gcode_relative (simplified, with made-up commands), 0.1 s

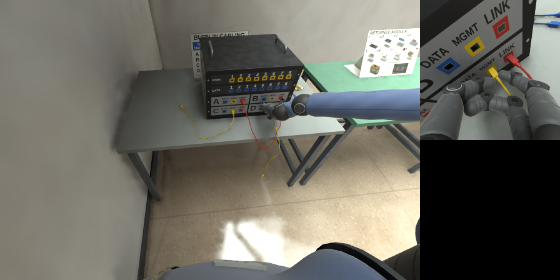R 906 -462 864, 76 -17 -62, -50 -76 -41, 0, tips 0 0 167, 15 26 176, -15 -25 119. Base. Head -7 49. Camera 131 -18 1563, 64 -8 -76, -13 -99 0

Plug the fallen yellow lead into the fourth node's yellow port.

G91 G1 X-5.0 Y-1.0 Z-0.3
